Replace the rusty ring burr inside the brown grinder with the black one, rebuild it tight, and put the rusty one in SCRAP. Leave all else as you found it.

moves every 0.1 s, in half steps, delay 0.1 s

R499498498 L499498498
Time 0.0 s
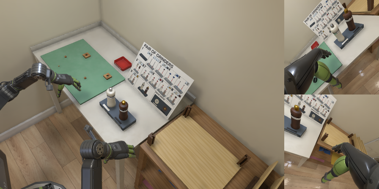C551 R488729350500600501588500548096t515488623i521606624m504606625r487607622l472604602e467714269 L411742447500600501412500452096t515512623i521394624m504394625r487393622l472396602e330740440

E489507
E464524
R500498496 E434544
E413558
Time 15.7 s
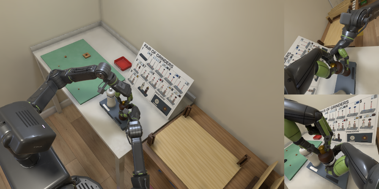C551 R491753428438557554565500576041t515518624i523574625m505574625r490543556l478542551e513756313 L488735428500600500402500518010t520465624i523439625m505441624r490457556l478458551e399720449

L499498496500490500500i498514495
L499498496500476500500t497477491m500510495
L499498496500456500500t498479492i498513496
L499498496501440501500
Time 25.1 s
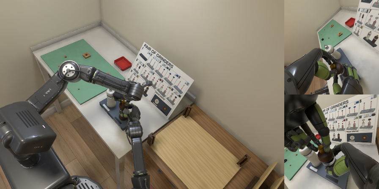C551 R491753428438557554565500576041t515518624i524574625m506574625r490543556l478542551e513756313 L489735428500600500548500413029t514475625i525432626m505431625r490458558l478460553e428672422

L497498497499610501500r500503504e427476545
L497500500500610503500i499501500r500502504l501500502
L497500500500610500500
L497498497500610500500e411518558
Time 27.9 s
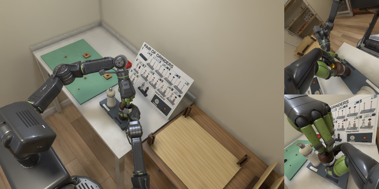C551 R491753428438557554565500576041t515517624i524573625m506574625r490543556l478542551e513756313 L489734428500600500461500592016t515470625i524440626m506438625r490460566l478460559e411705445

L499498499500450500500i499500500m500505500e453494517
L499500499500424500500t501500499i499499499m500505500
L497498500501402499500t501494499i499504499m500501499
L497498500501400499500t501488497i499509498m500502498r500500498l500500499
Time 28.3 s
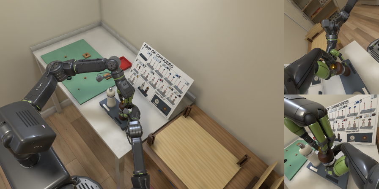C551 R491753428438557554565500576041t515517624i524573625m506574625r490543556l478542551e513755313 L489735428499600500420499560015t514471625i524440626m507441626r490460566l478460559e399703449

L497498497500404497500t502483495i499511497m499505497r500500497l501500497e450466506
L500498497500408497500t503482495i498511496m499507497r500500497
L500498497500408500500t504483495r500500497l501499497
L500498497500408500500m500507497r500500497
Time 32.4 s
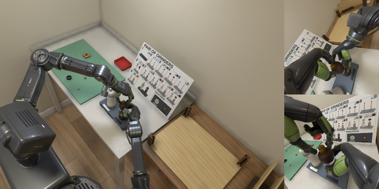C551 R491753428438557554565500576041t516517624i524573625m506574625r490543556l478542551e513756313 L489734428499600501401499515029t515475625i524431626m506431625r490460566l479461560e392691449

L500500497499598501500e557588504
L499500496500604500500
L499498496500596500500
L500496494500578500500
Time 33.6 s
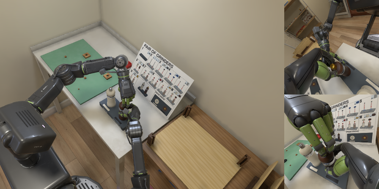C551 R491753428438557554565500576041t516517624i524573625m506574625r490543556l478542551e513755313 L489734428500600500467500594025t515473625i524434625m506433625r490460566l479461560e413704444

L500498497500484500500t500495500i500504500m500505500
L499498499500468500500t500495500i500505500m500505500
L497498500500448500500t500500499i500506500m500505500e452494519
L497498500501422499500t501498500i500501500m500501500
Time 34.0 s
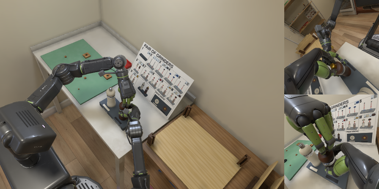C551 R491753428438557554565500576041t516517624i524573625m506574625r490543556l478542551e513755313 L489734428500600500450500587015t514469625i524440626m506439625r490460566l479461560e407704447

L499498499501404499500t502491498i499502499m500502499l500500499
L499498499499400499500t502484496i499503498m500504498r500500497l500500497
L500498497499406499500t502482494i498507497m499507496l501500497e455466505
L500498497501408499500r500500497
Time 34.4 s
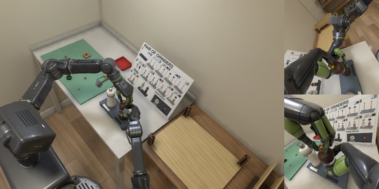C551 R491753428438557554565500576041t516517624i524573625m506574625r490543556l478542551e513755313 L489734428500600500407500536012t515467624i524440625m507439625r490460564l479461558e394699450

L500498497500408500500i498508498m500508497r500500497l501499498
L500498497500406500500t502485495i499509497m500508497l500500498
Rt501532491 L500498497500402500500r500500497l500500498
L500498497501398499500r500500497l500500498
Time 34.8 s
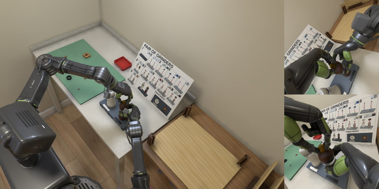C551 R491753428438557554565500576041t516517624i524573625m506574625r490543556l478542551e513756313 L489735428499600500405499469011t514466624i524441625m506439625r490460561l479461555e396691448

L499498499501394499500
L500498500501390499500i498507498r500499498l500499498
L500498500501388501500
L499498499500388503500e590468444
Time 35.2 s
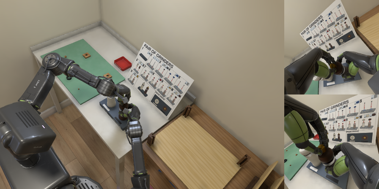C551 R491753428438557554565500576041t516517624i524574625m506574625r490543556l478542551e513756313 L489735428501600500454500411011t514467624i524441625m506439625r490459558l479460552e411686441

L497498497501388501500t503484495r499499499l500499499e582442427
L496496499501390501500e575440419
L497496500501388499500e571462421
L499496499501394499500i498508497r500499499l500499499e564490433
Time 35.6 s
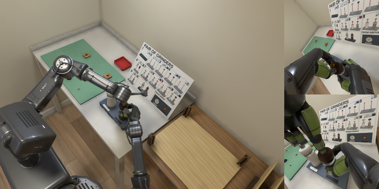C551 R491753428438557554565500576041t515517624i524574625m506574625r490543556l478542551e513755313 L489735428500600500534500406012t514467624i524441625m506439625r490458557l478459551e427675425

L499496499501412499500e552502447
L497496500500434500500
L497496500500458500500
L496496499500476500500t502486496i499507498m500507498r500499500
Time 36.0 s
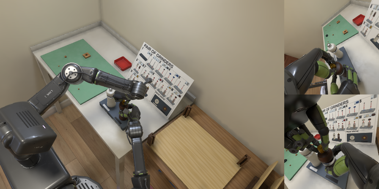C551 R491753428438557554565500576041t516517624i524573625m506574625r490543556l478542551e513756313 L489735428500600500581500441012t514467624i524441625m506439625r490458556l478458551e435677418

Lt502489497i499505498m500505498
hold
L497496500500500500500i498506498m500506497
hold
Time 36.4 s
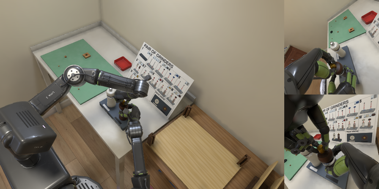C551 R491753428438557554565500576041t515517624i524573625m506574625r490543556l478542551e513756313 L489735428499600500585500447012t514467624i524441625m506439625r490457556l478458551e436678418

hold
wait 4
L499496501500504500500t502492498i499504499m500504499
L499496501500510500500t500498500i500501500m500501500
L499496499500528500500t500501500i500499500m500499500e487482501
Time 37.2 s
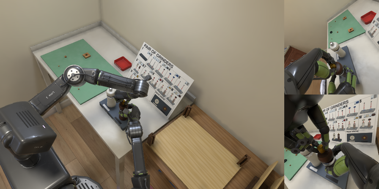C551 R491753428438557554565500576041t515517624i524574625m506574625r490543556l478542551e513756313 L489735428499600500583501444014t514468625i524440626m506439626r490457556l478458551e436678418

L499496499500550500500t500503500i500497500m500497500
L497496500500576500500t500505500i500494500m500494500
L497498500500598500500t500507499i500492499m500492499r500500503l500501501
L497498500500608500500t501504500i500494500m500496500r500502506l501502505e431472541
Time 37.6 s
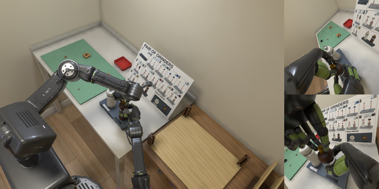C551 R491753428438557554565500576041t515517624i524573625m506574625r490543556l478542551e513755313 L489735428500600500543500410025t514473625i524434625m506433625r490457557l478458551e427671423

L499498499499610501500i500497500m500499500r500501504l501503505
L497498497499612501500r500502505l501501505
L499498499499612501500t500499500l500501504e413506556
L497498500500610500500r500502503l500500503
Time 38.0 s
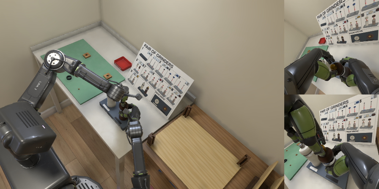C551 R491753428438557554565500576041t515517624i524573625m506574625r490543556l478542551e513756313 L489735428499600500463500407029t515475625i524431625m506432625r490459564l479461557e410670433

L497498497500608500500r500500502
L497500497499604501500r500500502l500500501e424542548
L499500499497598500500
L500498500497592500500
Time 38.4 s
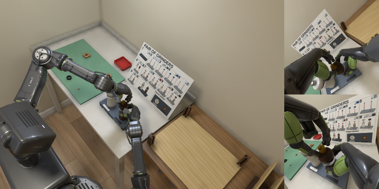C551 R491753428438557554565500576041t515517624i524573625m506574625r490543556l478542551e513756313 L489734428499600500408499460028t515475625i524431625m506432625r490460566l478461559e394678443

L499498501499588499500
L501498499499586499500
L503500497499588501500e515582522
L500500497499590501500e536600518
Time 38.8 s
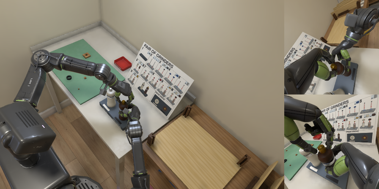C551 R491753428438557554565500576041t515517624i524573625m506574625r490543556l478542551e513756313 L489734428500600500403500523028t515475625i524431625m506432625r490460566l478461559e392691449

L499502499499598501500e559590504
L499498499500606500500
L500498494500596500500
L500496494500576500500
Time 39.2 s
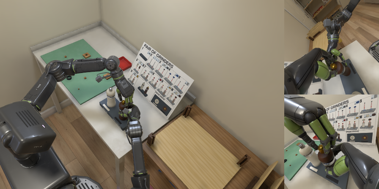C551 R491753428438557554565500576041t515517624i524573625m506574625r490543556l478542551e513756313 L489734428500600500442500582028t515475625i524431625m506432625r490460566l478461559e406704447

L499496496500552500500
L497498497500532500500
L499498499501516501500
L499498499501506501500
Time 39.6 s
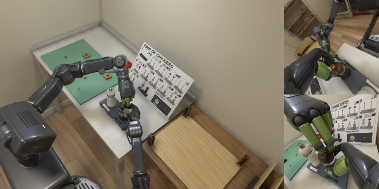C551 R491753428438557554565500576041t515517624i524573625m506574625r490543556l478542551e513756313 L489734428500600499467501594028t515475625i524431625m506432625r490460566l478461559e413705444

hold
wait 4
L501500499
hold
hold
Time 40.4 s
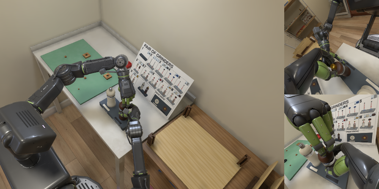C551 R491753428438557554565500576041t515517624i524573625m506574625r490543556l478542551e513756313 L489734428500600500467500594028t515475625i524431625m506432625r490460566l478461559e414705444

Rt503532491
hold
Lt500494500i500505500m500505500
L497498497501498499500
L497498497501494499500t500494500i500506500m500505500
L497498497500490500500t500494500i500506500m500505500
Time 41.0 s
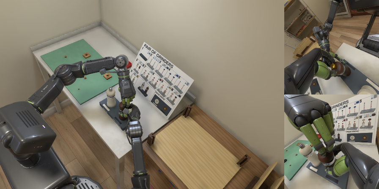C551 R491753428438557554565500576041t515517624i524573625m506574625r490543556l478542551e513756313 L489734428500600500466500594019t515470625i524436626m506436625r490460566l478461559e413705445

L499498496500482500500t500500499i500506500m500505500
L500498497500466500500i500501500m500505500e473496512
L499498499500444500500m500506499
L499498499500418500500t501495499i499503499m500501499
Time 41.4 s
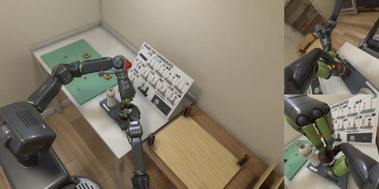C551 R491753428438557554565500576041t515517624i524573625m506574625r490543556l478542551e513756313 L489734428500600500448500586016t514471624i524439626m506441626r490460566l478461559e406704447

L499498499501402499500t502489498i499507498m500502498r500500498l501500499e425480520
L499498499500400497500t503484496i498510497m500503498r500500497l501500497
L499498496500406497500t503483495i498511497m499505498r500500497
L500498497500408500500r500500497l501500497
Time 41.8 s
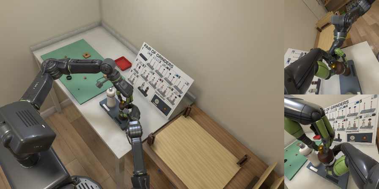C551 R491753428438557554565500576041t515517624i524573625m506574625r490543556l478542551e513755313 L489735428500600500406500533012t513468624i524440626m507443624r490460564l479461557e394699450

L500498497500408500500i498511496r500500497
L500498497501406499500r500500497l501499498
L501498496501402499500t505485496i498511496r500500497l500500498
L500498497500396500500
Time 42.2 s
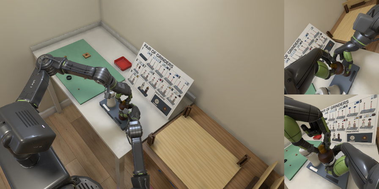C551 R491753428438557554565500576041t515517624i524573625m506574625r490543556l478542551e513755313 L489735428500600500406500466011t513468624i524440626m506444624r490460560l479460554e396692448

L500498497501392501500t505484495r500499497l500500498
L501498499501388501500e590468458
L501498499503388500500
L499498499501388501500t505484495i497511496m500502499r499499499l500499499e589462439
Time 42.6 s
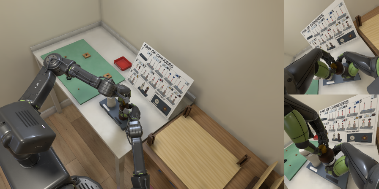C551 R491753428438557554566500576041t516518624i524574625m506574625r490543556l478542551e513755313 L489735428501600499458499409011t513468624i525440626m506444624r491459557l479460552e413686441

L499498499501388501500e581438422
L497496500501388501500e575442417
L497496500501388501500t506484495i498512496r500498499l500499499e572470422
L499496501500396500500e564490433
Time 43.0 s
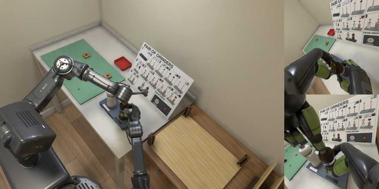C551 R491753428438557554566500576041t516518624i524574626m506574625r490543556l478542551e513755313 L489735428500600500537499407011t513468624i524440626m506444624r490459557l478459551e428676425

L500496500501414499500e550502449
L499496499500438500500
L497496497500460500500
Rt500531491i498483496 L496496499500478500500
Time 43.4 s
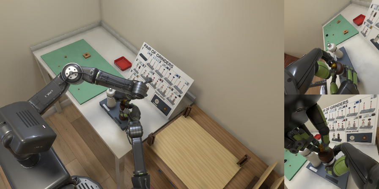C551 R491753428438557554566500576041t517518624i524574626m506574625r490543556l478542551e513755313 L489735428500600500581500442011t513468624i525440626m506444624r490457556l478459551e436677418

L496496499500490500500
hold
L499496499
hold
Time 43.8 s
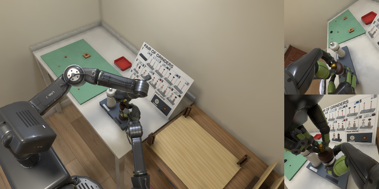C551 R491753428438557554566500576041t517518624i524574626m506574625r490543556l478542551e513755313 L489735428500600501585500447011t513468624i525440626m506444624r490457556l478459551e436678418

hold
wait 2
L497496497499504501500t504490497i498509497m500501499
Rt499531491i498484496 L496496496499510501500t501498500i499502500m500501500
L496496496497528500500t500502500i500498500m500498500e487484504
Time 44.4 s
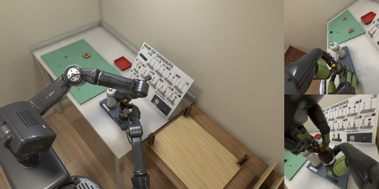C551 R491753428438557554565500576041t516518624i523574626m506574625r490543556l478542551e513755313 L489735428500600501583501444012t513468624i525439626m506443624r490457556l478459551e436677418

L496496499499550499500t500503500i500497500m500496500
L497498500500578500500t500506499i500492499m500491500r500500501l500500501
L497498500500600503500t501507500m500489501r500502504l500501503
L497498500500608503500t501504500i499496499r500501503l501503504e434472538
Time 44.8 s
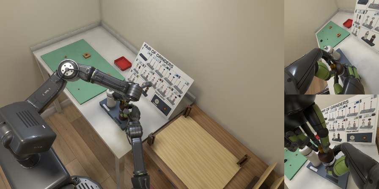C551 R491753428438557554565500576041t515518624i523574625m506574625r490543556l478542551e513755313 L489735428500600500543500410026t513474624i524432626m506435625r490458557l478459552e427672423

L497496500499610501500t501500501m501497501r500502506l501502505
L499498499499610501500t501499500r500500504
L499498499500610500500r500500504l501500503e413506556
L497498500500610500500r500500502l500500502
